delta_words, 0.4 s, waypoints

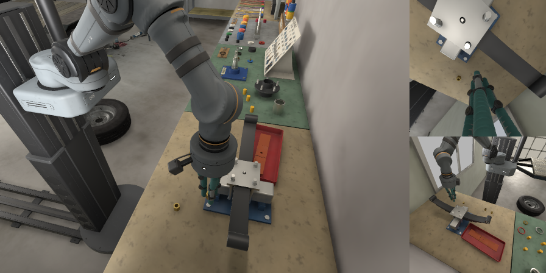R 23 516 328, -1 100 0, 92 1 -39, 17. Base. Camera 669, 1 68 73, 100 -2 0

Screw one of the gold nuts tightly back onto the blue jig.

R right 51 up 41 away 17 ccw 18 close 8
